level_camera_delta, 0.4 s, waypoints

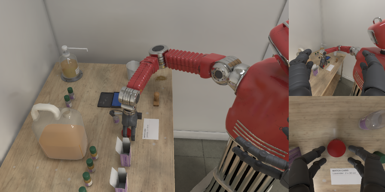R -70 948 721, -3 100 0, 7 0 100, 59, tips 18 -37 147, 18 38 147, -18 38 147, -18 -38 147. L 283 477 348, -38 7 92, 93 -1 38, 126, tips 18 74 147, 18 -74 147, -18 -74 147, -18 74 147. Camera 967, 0 70 71, 100 0 0

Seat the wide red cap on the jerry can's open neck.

R499502500500500500469t500512500i500488500m500488500r500512500 L500500500
